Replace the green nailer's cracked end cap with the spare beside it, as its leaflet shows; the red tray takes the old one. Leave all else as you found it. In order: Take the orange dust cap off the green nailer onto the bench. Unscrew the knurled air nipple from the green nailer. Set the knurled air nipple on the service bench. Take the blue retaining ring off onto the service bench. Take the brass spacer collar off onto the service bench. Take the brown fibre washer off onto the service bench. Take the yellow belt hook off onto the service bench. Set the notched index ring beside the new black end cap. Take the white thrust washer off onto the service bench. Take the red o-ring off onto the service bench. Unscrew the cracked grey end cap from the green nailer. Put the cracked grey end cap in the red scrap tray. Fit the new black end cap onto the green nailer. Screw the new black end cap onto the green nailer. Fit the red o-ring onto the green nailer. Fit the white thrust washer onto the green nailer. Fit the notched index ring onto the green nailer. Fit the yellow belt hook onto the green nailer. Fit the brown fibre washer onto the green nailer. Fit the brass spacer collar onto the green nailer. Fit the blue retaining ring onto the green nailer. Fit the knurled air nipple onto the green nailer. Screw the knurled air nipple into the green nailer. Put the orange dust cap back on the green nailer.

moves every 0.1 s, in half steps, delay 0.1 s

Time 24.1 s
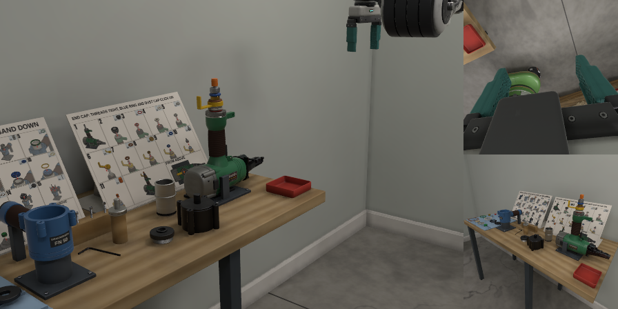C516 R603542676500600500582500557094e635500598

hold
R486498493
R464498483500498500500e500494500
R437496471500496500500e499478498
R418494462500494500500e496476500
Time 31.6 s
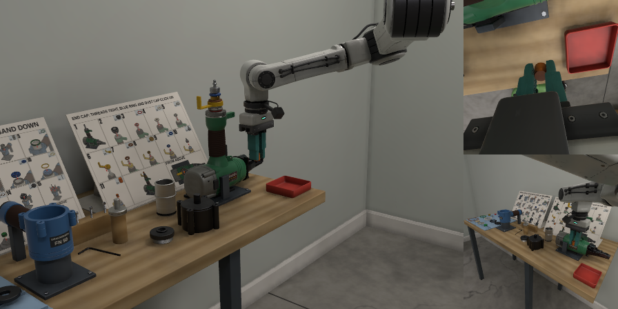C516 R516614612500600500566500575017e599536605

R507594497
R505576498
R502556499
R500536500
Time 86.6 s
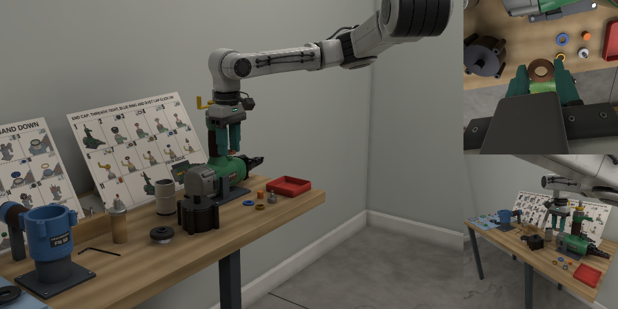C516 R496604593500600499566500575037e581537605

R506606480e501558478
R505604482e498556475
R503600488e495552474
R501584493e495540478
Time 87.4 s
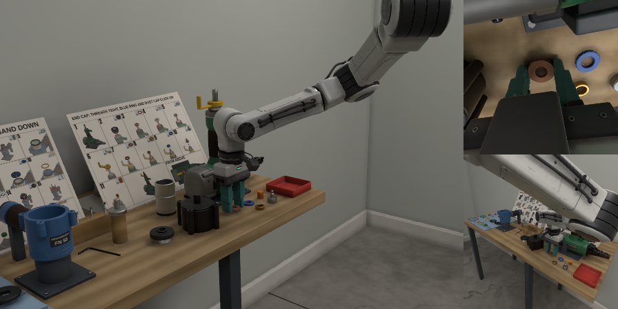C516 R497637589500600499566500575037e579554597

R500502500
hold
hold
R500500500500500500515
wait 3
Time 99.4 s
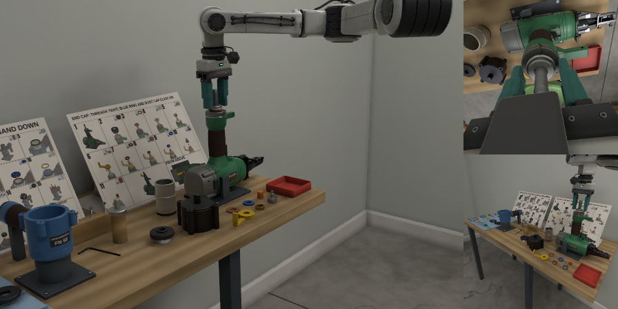C516 R487573622500600500566500575050e572517608

R500500500500500500460
R500500500500500500460
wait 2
R499498498500500500460
R499498498500500500464
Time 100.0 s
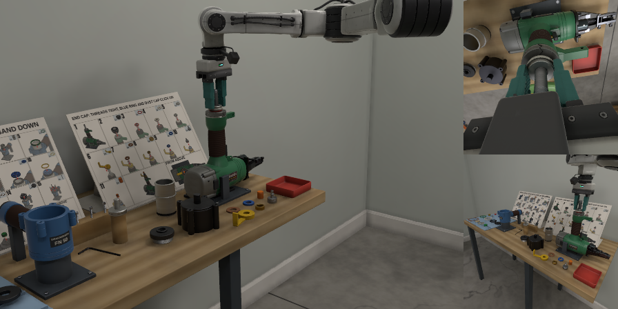C516 R487573622500600500566500575035e572517608

hold
R502496499
R502484499
R500468500
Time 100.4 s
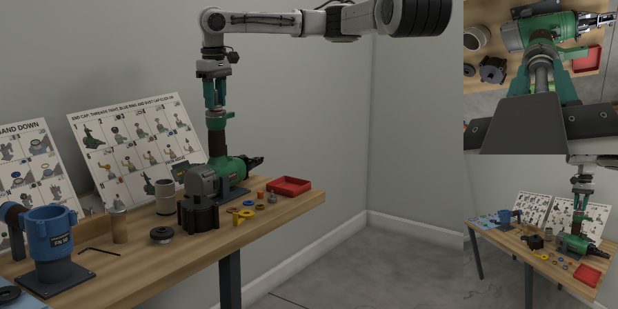C516 R487571622500600500566500575035e572517608

R500450500
R500440500
R500446500e495464502
R500460500
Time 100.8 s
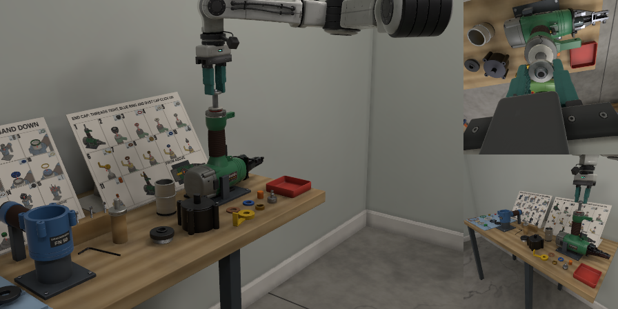C516 R487561622500600500566500575035e572511609

R500478500
hold
hold
R497496473
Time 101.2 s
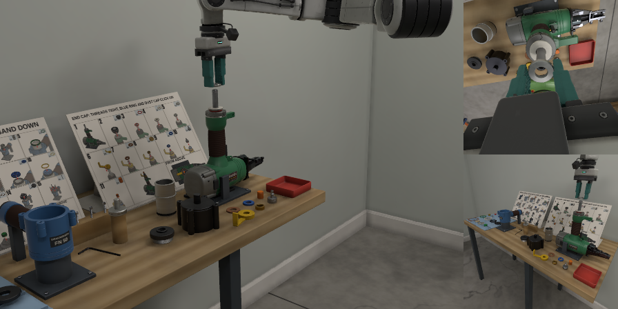C516 R487558622500600500566500575035e572509609

R491494445
R485496419
R482502403
R480512395e473506494
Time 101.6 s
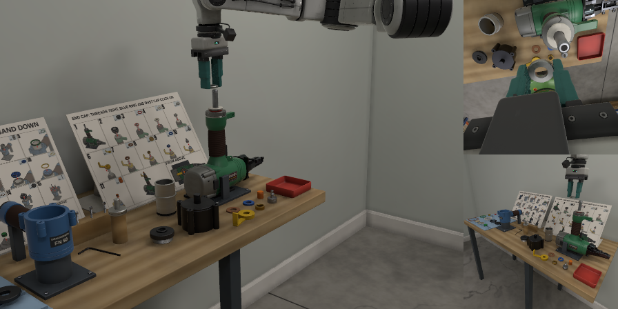C516 R484557606500600500566500575035e570510609

R481522397e471508493
R482536399
R484548402
R483556407
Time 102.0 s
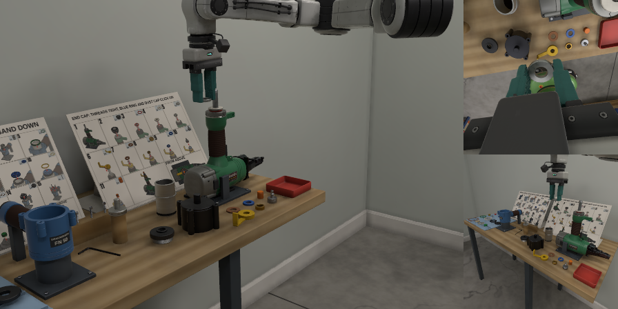C516 R480566582500600500566500575035e563514607

R483564411
R483568416
R484568418e460538478
R485568415
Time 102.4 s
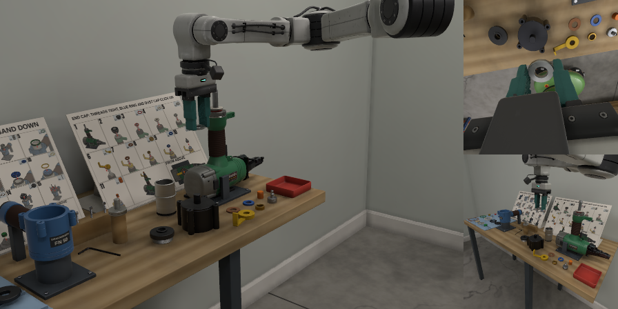C516 R476581564500600500566500575035e555523603

R485568415
R486572417
R486576423
R487582431e464548463
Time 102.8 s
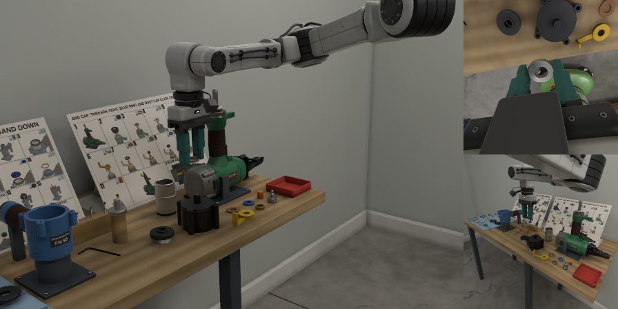C516 R473597547500600500566500575035e546534595

R490590441e469546463
R493596453e480550465
R495602467e489554465
R496604482e497554469
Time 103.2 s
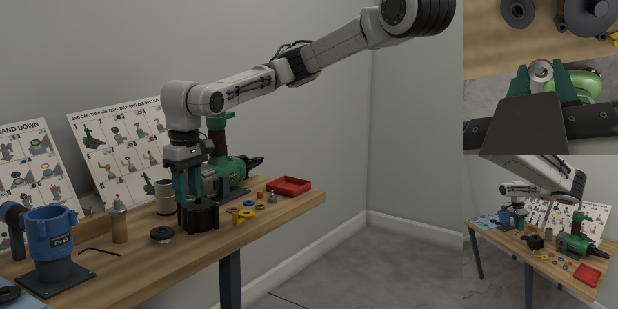C516 R471618538500600500566500575035e541544588

R498602490e501550471
R501584497e503540477
R502564499e503528481
R500542500
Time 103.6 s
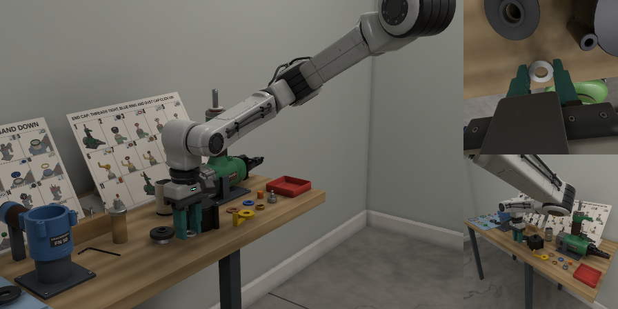C516 R471634537500600500566500575034e541553582

R500526500
R501512502
hold
hold
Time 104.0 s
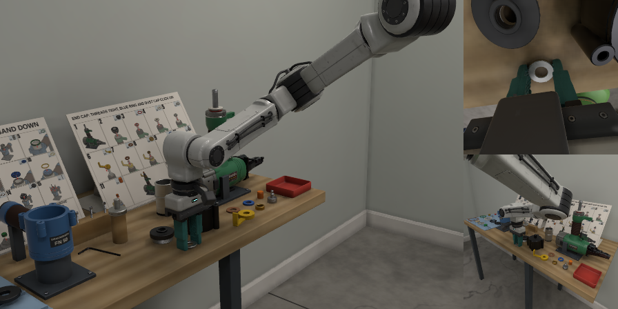C516 R471638537500600500566500575034e541554581

hold
hold
R500498500500500500516
hold
hold
R500500500
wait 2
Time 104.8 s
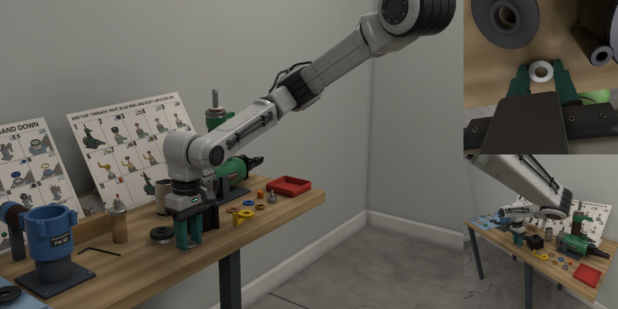C516 R471638537500600500566500575045e541554581

hold
hold
R500494500
R500474500
R500448500
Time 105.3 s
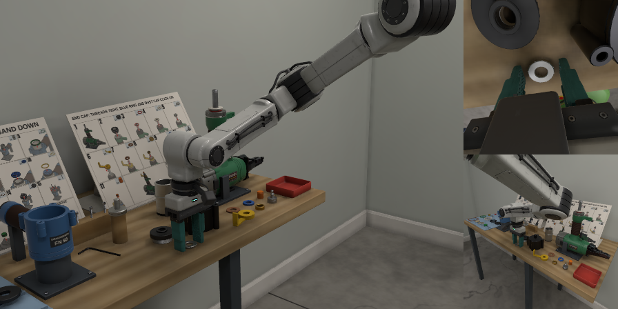C516 R471637537500600500566500575050e541554582

R501422502e497464523
R502406504e495454528
R502396514e498448531
R504396524499500498506e505448533
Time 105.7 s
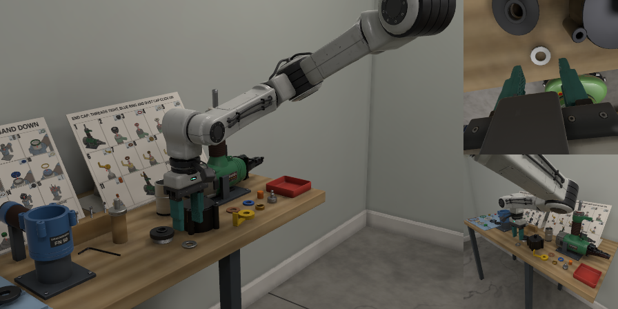C516 R471619538499600500566500575050e541545588

R507400536e513446534
R509406546e520446535
R511412561e527448536
R513418569e533450536
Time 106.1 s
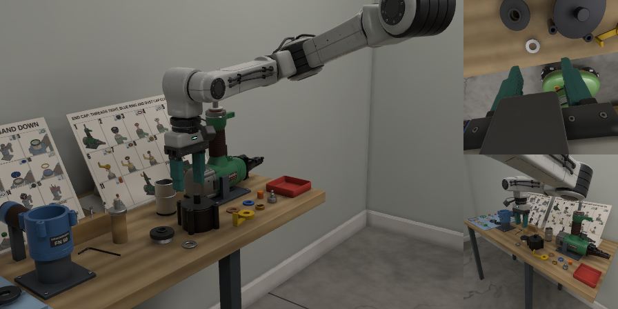C516 R473598547500600500566500575056e546533595

R515424574e539450535
R515428579
R515430579
R515428579
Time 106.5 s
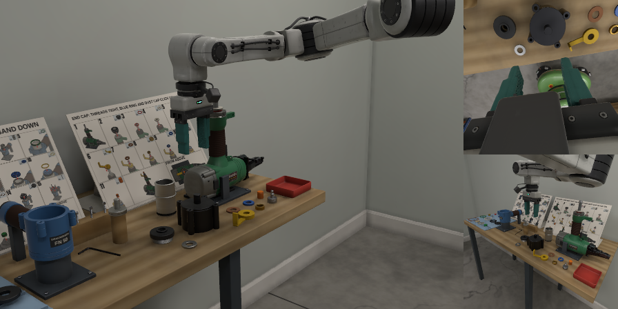C516 R476582563500600500566500575056e554524602

R515428579
R515430581
R515432581e533454516
R517436584e532452514
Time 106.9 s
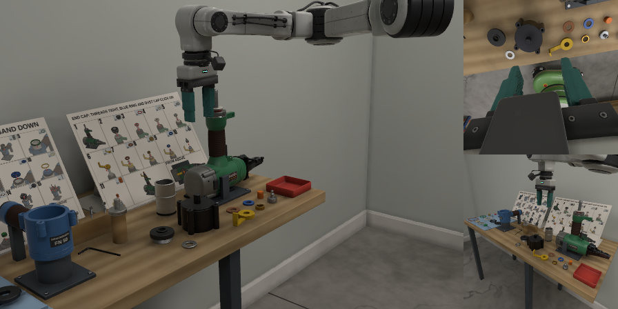C516 R479567580500600499566500575056e562515606

R517444589
R517454595
R519466599
R520480600
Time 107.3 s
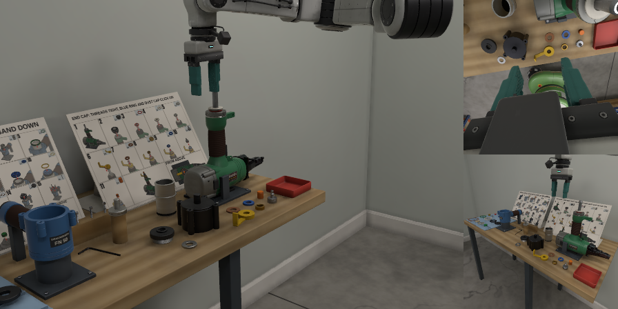C516 R483555602500600499566500575056e568508608

R518496597
R515512585e516502502
R511534561e513512501
R507552536e511522500
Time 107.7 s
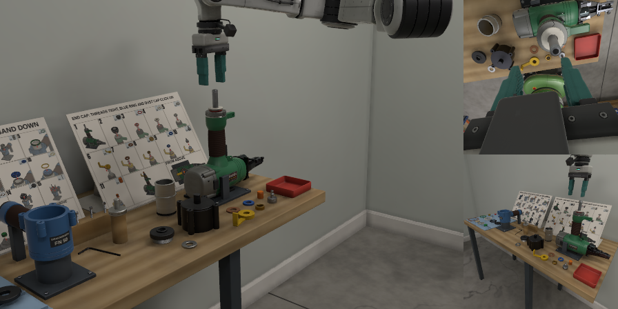C516 R487556619500600499566500575056e571509609

R503566516
R502566504
R501556497
R499536498
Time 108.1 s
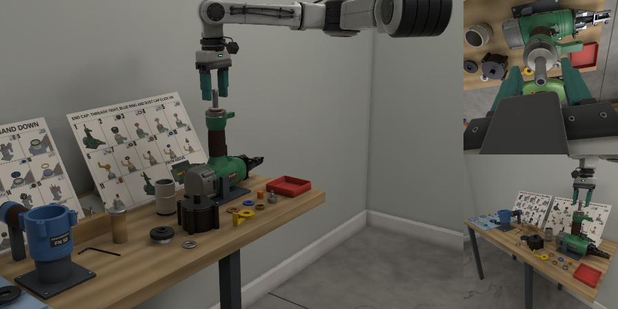C516 R487570622501600499566500575056e572516608

R500520500
R500510500
hold
hold
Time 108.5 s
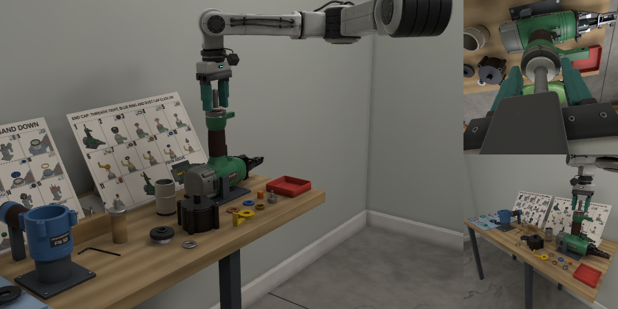C516 R487574622500600500566500575056e572518608

R499500498501500502460
R499500498501500502460
R502500499500500500460
hold
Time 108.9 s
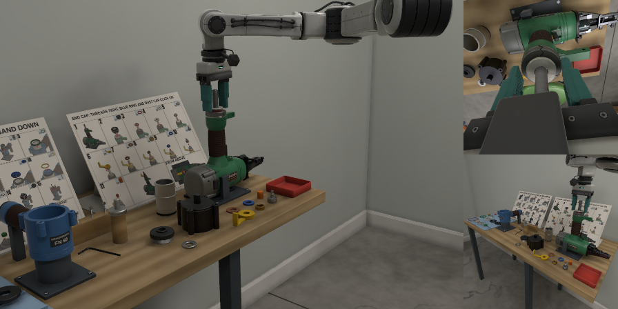C516 R487574622500600500566500575047e572519608

R500498500500500500460
R500498500500500500490
R500496500500500500490
R500482500500500500490
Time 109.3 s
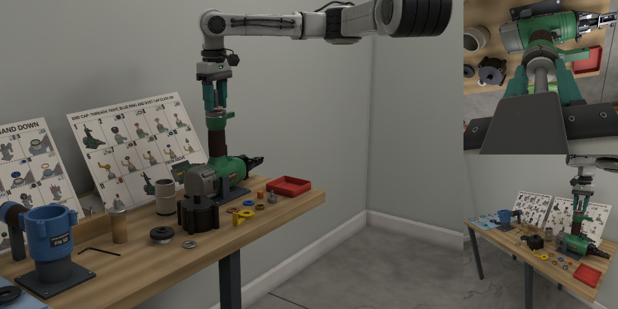C516 R487574622500600500566500575041e572518608

R500464500
R500446500e497466503
R499436498e497458503
R499442498
